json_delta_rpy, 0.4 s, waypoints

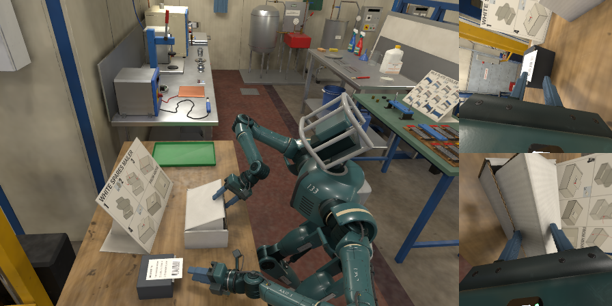R 440 -42 934, 68 -1 -74, 74 -1 68, 58. L 552 241 880, 87 -42 -27, -30 0 -95, 32. Base. Camera 533 803 1721, -11 -83 -55, -99 11 5

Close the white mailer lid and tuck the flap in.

{"right": {"position": {"x": -7.3, "y": 0.3, "z": -6.4}, "rotation": {"roll": 0.4, "pitch": 22.5, "yaw": -0.1}}, "left": {"position": {"x": 0.3, "y": 0.0, "z": 0.5}}, "base": {"forward": 0.0, "left": -0.2, "turn_left": 0.0}}
